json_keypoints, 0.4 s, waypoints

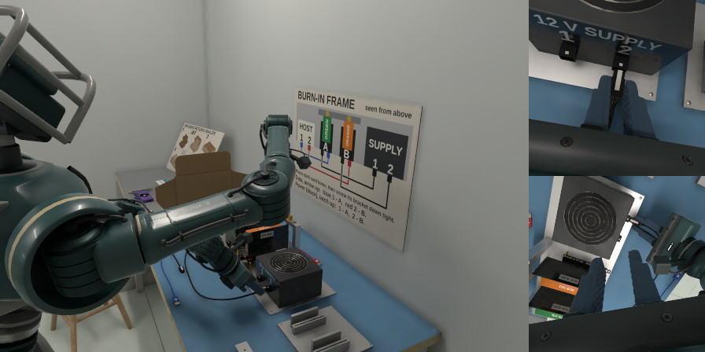R 566 -163 289, -1 -1 -100, -97 -26 1, 26. L 509 -147 53, 61 -22 -76, -34 -94 0, 14. Base. Camera -122 -772 669, 69 66 -31, 69 -72 0
{"right": {"points": [566.3, -161.4, 409.3, 587.7, -156.6, 289.1, 543.3, -168.5, 289.5]}, "left": {"points": [435.5, -120.5, 144.3, 503.1, -163.2, 53.2, 514.5, -131.5, 53.0]}, "base": [0.0, 0.0, 0.000]}

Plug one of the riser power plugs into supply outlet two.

{"right": {"points": [566.3, -161.4, 408.9, 587.8, -156.6, 288.7, 543.3, -168.5, 289.1]}, "left": {"points": [444.8, -124.4, 144.7, 514.5, -161.0, 53.6, 521.4, -141.7, 53.5]}, "base": [-0.2, 0.1, 0.000]}
